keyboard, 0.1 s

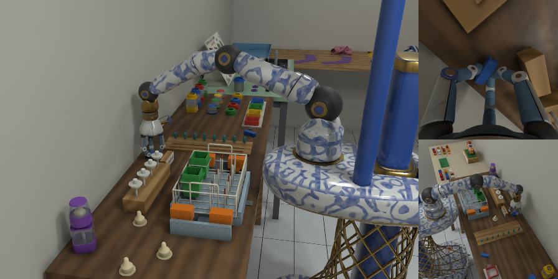R -224 669 1360, -1 100 -1, 27 -1 -96, 10, tips 0 -19 145, 5 8 142, -5 8 142. Base. Camera 686, 0 41 91, 100 1 0

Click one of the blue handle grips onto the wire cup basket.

> d3 r12 s2 z22
